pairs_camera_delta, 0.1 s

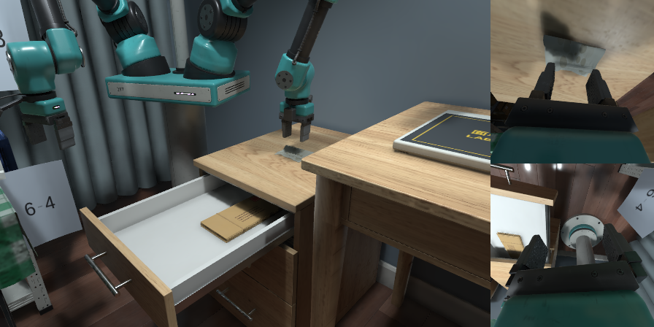R -477 -57 821, 3 92 40, -91 -14 39, 94. L 160 -91 1054, 3 92 40, 75 25 -61, 54. Camera 1011, -3 -92 -40

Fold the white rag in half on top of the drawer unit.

L: position x=+8 y=+13 z=-13 rotation rx=+1.0 ry=+1.4 rz=+1.7 grip=-13
